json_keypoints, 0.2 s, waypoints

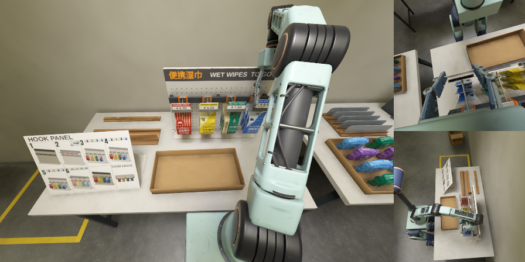R 473 -164 363, -50 1 -86, -1 100 1, 77. Base. Camera -2 134 713, 66 -1 -75, -2 -100 0
{"arm": {"points": [533.6, -164.8, 467.0, 473.8, -212.6, 362.6, 472.9, -115.5, 363.8]}, "base": [0.0, 0.0, 0.000]}

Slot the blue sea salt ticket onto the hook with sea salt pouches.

{"arm": {"points": [538.4, -166.9, 464.5, 477.7, -213.7, 360.6, 476.9, -118.4, 361.8]}, "base": [0.0, 0.2, 0.000]}
